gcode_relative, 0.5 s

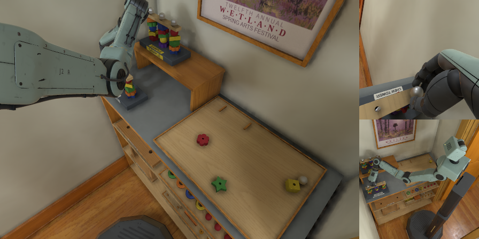R 640 275 178, -1 2 -100, -27 96 2, 18, tips 19 38 148, 31 75 149, 8 75 149, -13 48 76. Base. Camera 55 -283 678, 59 25 -76, 39 -92 0

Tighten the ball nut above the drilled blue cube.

G91 G1 X-0.2 Y0.2 Z-0.1 A0.2 B-0.1 C-42.1 S3.2
M100 (thumb) -0.2 0.0 0.5
M100 (index) -0.1 -1.3 -0.4
M100 (middle) -0.2 -1.2 0.2
M100 (ring) 0.0 1.1 -4.0
